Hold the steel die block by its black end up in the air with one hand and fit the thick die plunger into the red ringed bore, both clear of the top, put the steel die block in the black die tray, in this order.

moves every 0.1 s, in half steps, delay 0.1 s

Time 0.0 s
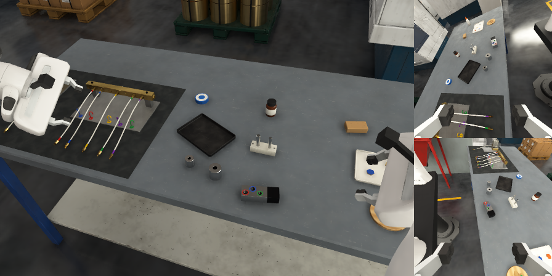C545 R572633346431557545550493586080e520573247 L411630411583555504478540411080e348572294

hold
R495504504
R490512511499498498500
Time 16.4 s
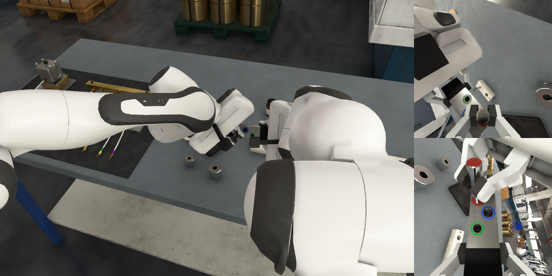C545 R532669419442537572508414551038e535579294 L516667410566575496426564481012e398599337

L499504507
L501504508
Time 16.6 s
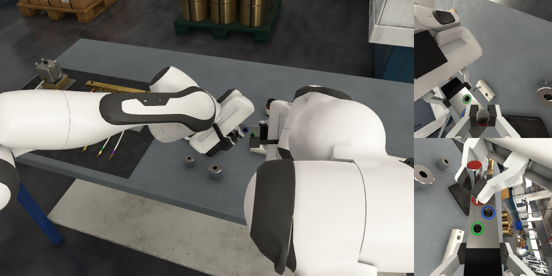C545 R532669419442537572508414551038e535579294 L516668411566575495426564482012e398600337

L500504511
L500506509
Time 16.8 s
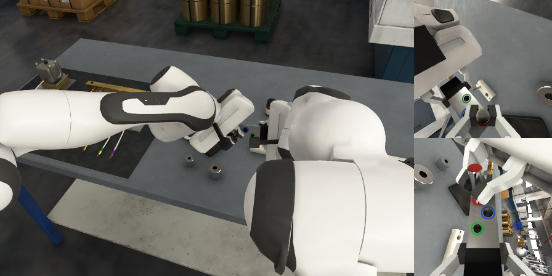C545 R532669419442537573508414551038e535579294 L516668411566575495426564482012e398600338

L500506509501500497500
L501504508
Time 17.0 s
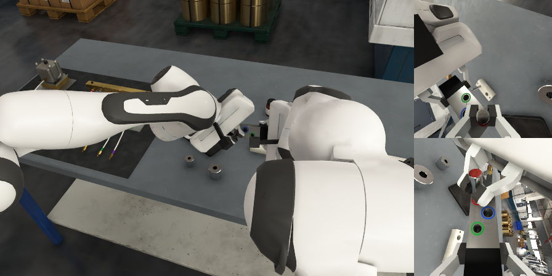C545 R532669419442537573508414551038e535579294 L516668412566575495426564482012e399601338

L501504506
L501502506
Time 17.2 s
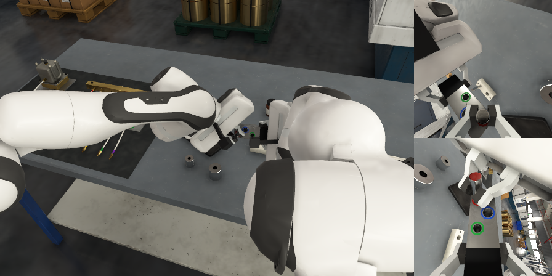C545 R532669419442537573508414551038e535579294 L516669413567574495426565482012e399602339

L499504507500500500500
L499504507
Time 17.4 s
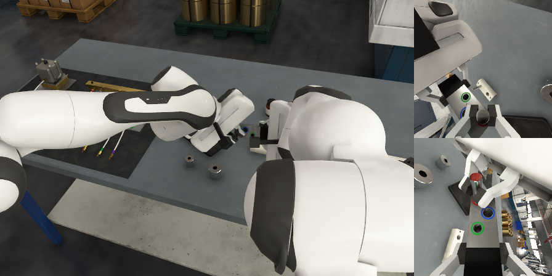C545 R532669419442537573508414551038e535579294 L517669413567574495426565483012e399602340

L499504507
hold
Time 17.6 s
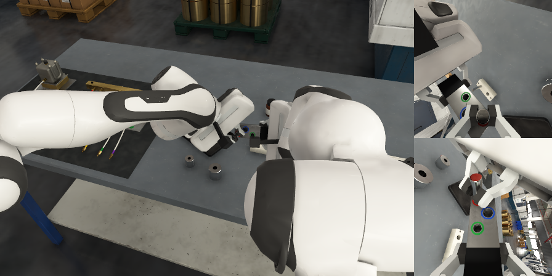C545 R532670419443537573508414551038e535579294 L517669414567574494426565483012e399603340

L500504504
hold
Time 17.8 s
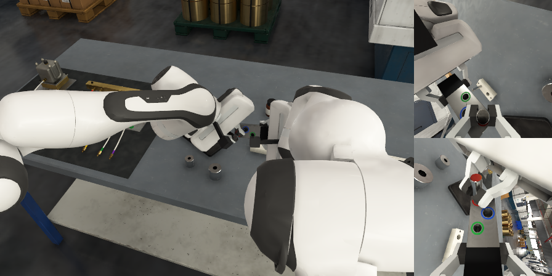C545 R532670419443538573508414551038e535579294 L517669414567574494426566483012e399603340

hold
L498502501501498502510
L497500499501498502507
hold
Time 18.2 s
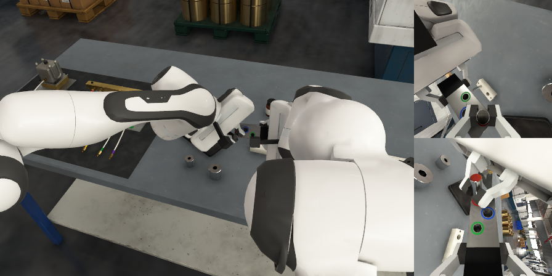C545 R532670419442538573508414551038e535579294 L517669414567574494426565484012e399603340

hold
hold
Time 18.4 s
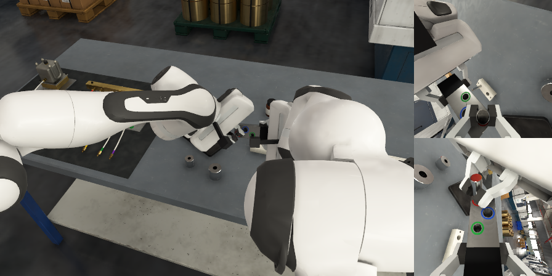C545 R532669419442537572508414551038e535579294 L516669414567574495426565484012e399602340

hold
hold
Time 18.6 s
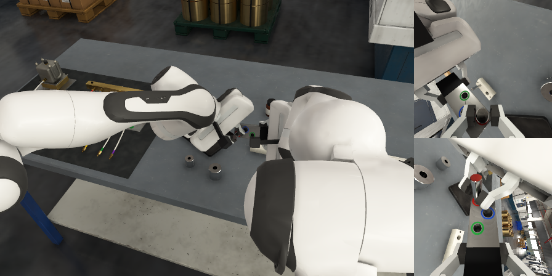C545 R532669419442537572508414551038e535579293 L516669414567574495426565483019e399602340

hold
hold
L501498497499502498500
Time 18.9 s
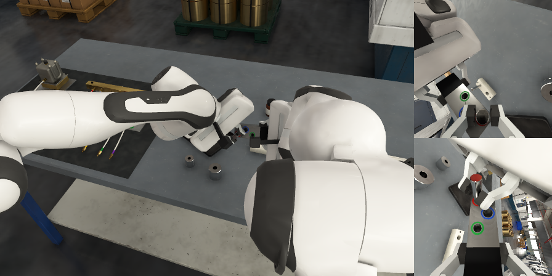C545 R532669419442537572508414551038e535579293 L516669414567574495426565483019e399602340

L500496496497504497481
hold
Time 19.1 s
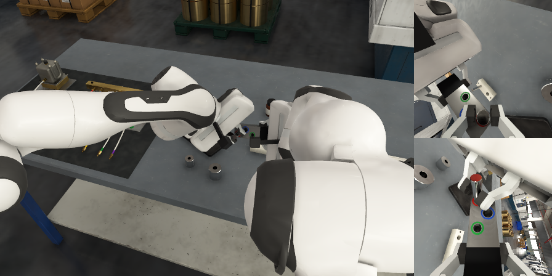C545 R532669419442537572508414551038e535579294 L517669413567574494426566483019e399602340

hold
hold
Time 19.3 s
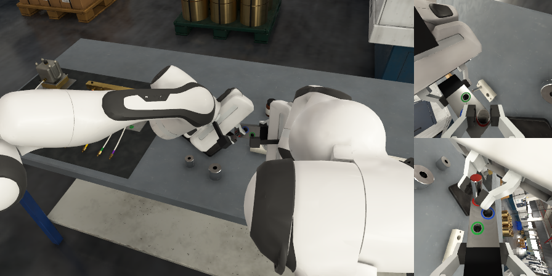C545 R532669419442537572508414551038e535579294 L516669413567574493426566483013e399602340

hold
hold
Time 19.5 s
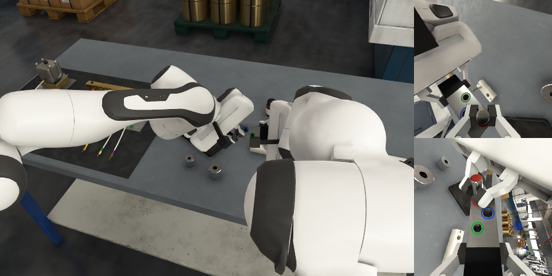C545 R532669419442537572508414551038e535579294 L516669413567574493426566483012e399602340

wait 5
L499500503501502497500
L500502504501504497500
L501504506499504498500
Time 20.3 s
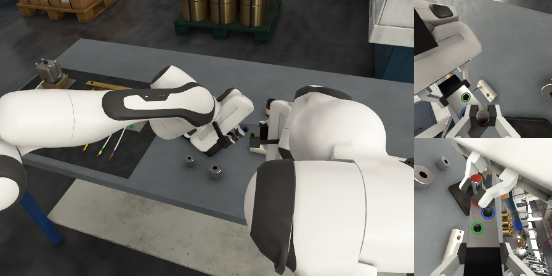C545 R532669419442537572508414551038e535579294 L516669413568573493427566484012e398602340

L501502506
L500502504
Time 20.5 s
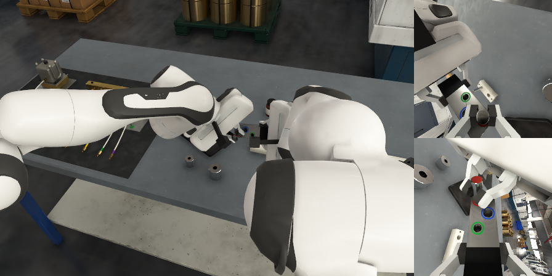C545 R532669419442537573508414551038e535579294 L517670414568573491427567485012e399604341

L500502504
hold
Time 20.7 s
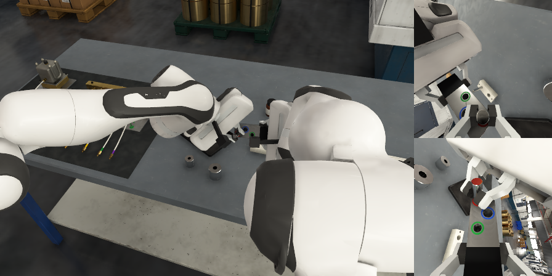C545 R532669419442537573509414551038e535579294 L517670415568572491427567485012e399604342

hold
hold
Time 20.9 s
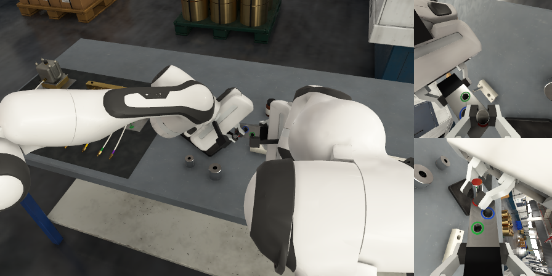C545 R532669419442537573508414551038e535579294 L517670415568572491427567485012e399604342

L501500502500498500524
hold
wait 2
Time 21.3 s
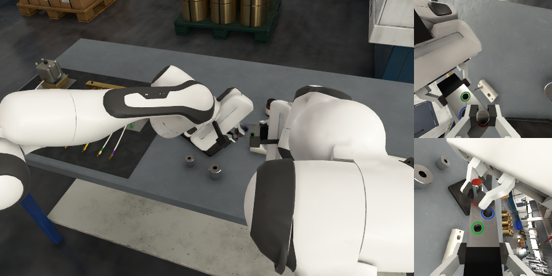C545 R532669419442537573509414551038e535579294 L517670415569572491427567485012e399604342

hold
hold
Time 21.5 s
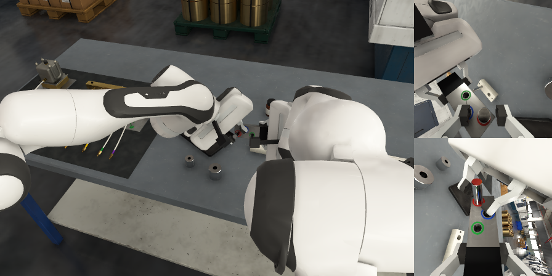C545 R532669419442537572508414551038e535579294 L517670415569572491427567485036e399604342

hold
hold
L495496498
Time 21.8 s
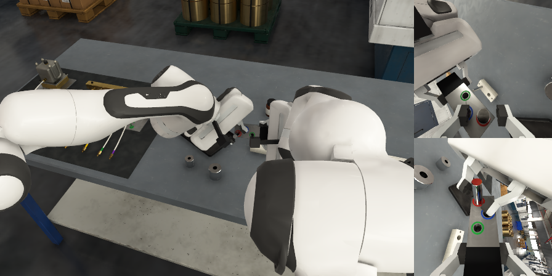C545 R532669419442537572508414551038e535579294 L517670415568572491427567485036e399604342

L490490498
L481478497
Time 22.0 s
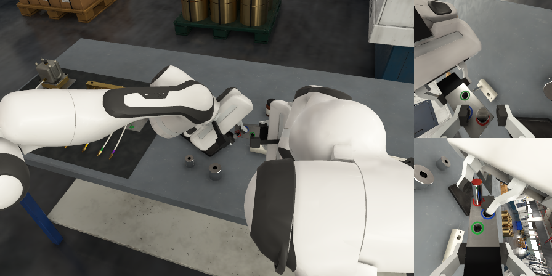C545 R532669419442537572508414551038e535579294 L516669415568572491427567485036e399604342

R500496500 L473470499
R496496502497500503500 L466468498
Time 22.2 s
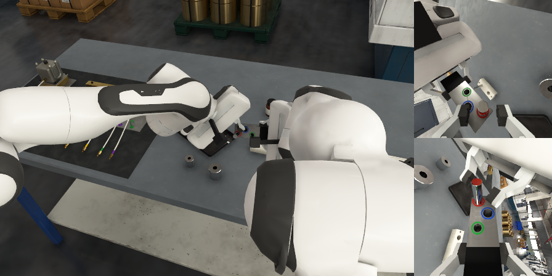C545 R532669419442537572508414551038e535579294 L513666415569572492428567485036e396600340

R492498506495502502500 L461470496
R485500511488502503500 L448472493
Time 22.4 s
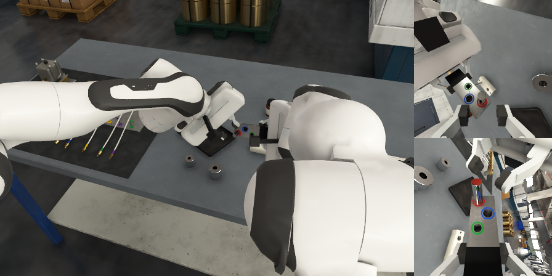C545 R532669419442538572509415553038e535579294 L510663414569572492428567485036e394598340

R479500516482504504500 L431474492
R471502524476506504500 L413476491
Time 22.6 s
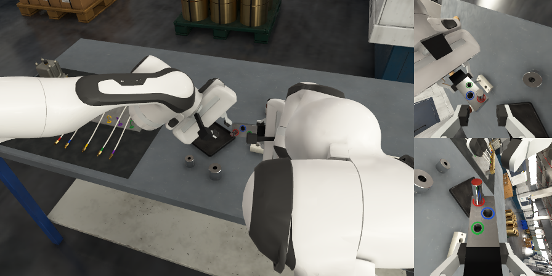C545 R530670421442542570510419557038e535579295 L503660414569572492428567485036e390594337

R463504530471508504500 L402474487
R459504536467510504500 L398470489
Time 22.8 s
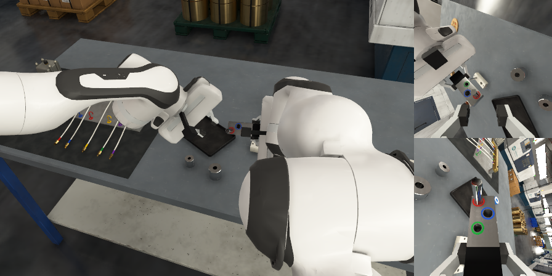C545 R525671424444551565514428568038e534581298 L490657412569572492428568485036e381585332

R456504538465512505500 L398472487
R456504538464514503500 L401474490
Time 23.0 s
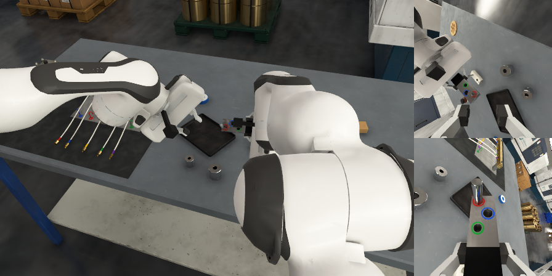C545 R522672428445557561517436575038e533582300 L482654411569572492428568485036e378583329

R455504536464516503500 L410476490
R456504538465518500500 L431482492
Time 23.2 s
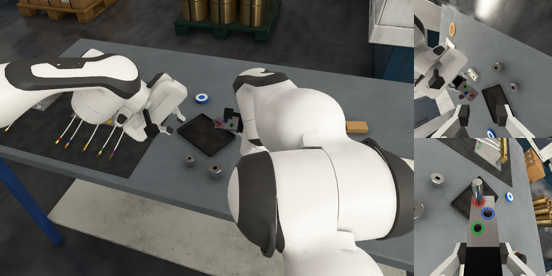C545 R517673432448566555521448583038e531584303 L471652410569572492428568485036e372579324

R456504539467518500500 L451488494
R456504539467518500500 L474496496
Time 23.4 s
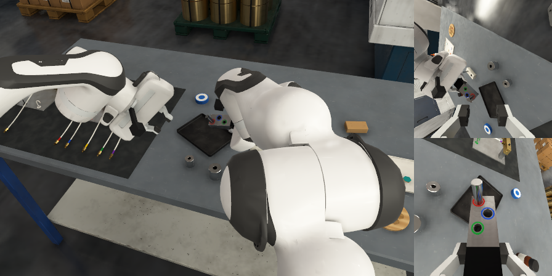C545 R511674436452574548527460588038e529586307 L464650409569572492428568485036e368576320

R457506537467520500500 L491498500
R456510538468520497500
